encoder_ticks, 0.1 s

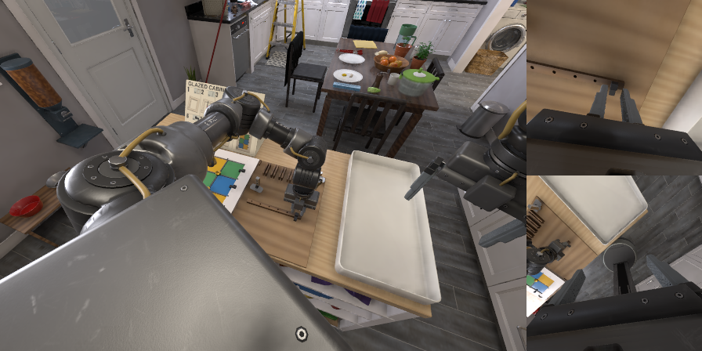R joints 144 -4 -133 106 -30 41 -159, 456 -25 1305, 0 0 -100, 0 -100 0, 110. L joints 73 37 -102 100 -69 -17 -1, 463 264 941, 0 0 -100, 47 -88 0, 24. Torso joints 927. Base. Head 48 50. Camera 102 57 1619, 43 48 -77, 74 -67 0
3686,1997,531,3254,1701,2511,241,110,2874,2468,883,3184,1258,1850,2038,24,927,0,0,2048,2595,2616

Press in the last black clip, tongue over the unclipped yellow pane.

3686,1997,531,3253,1701,2511,241,110,2874,2469,882,3185,1258,1850,2038,24,927,0,0,2048,2594,2616
